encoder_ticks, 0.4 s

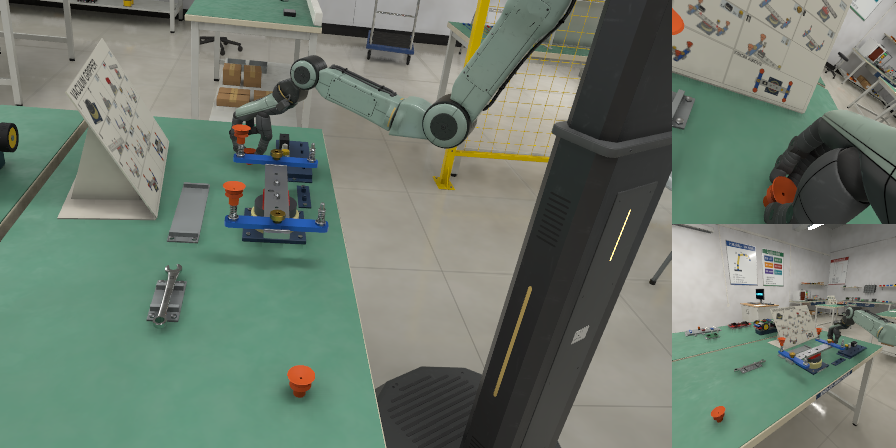R joints -31 16 85 2 -62 -2, 605 340 846, 4 3 -100, 84 54 5, 21, tips 19 35 148, 31 74 150, 8 77 150, -14 50 70. Torso joints 703. Base. Camera -626 1004 1432, 69 -54 -48, -56 -82 11
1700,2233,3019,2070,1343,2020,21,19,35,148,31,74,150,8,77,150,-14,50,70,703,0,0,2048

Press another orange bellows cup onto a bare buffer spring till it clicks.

1682,2178,3202,2068,1215,2007,4,20,42,146,30,69,149,8,74,149,-14,51,68,703,0,0,2048
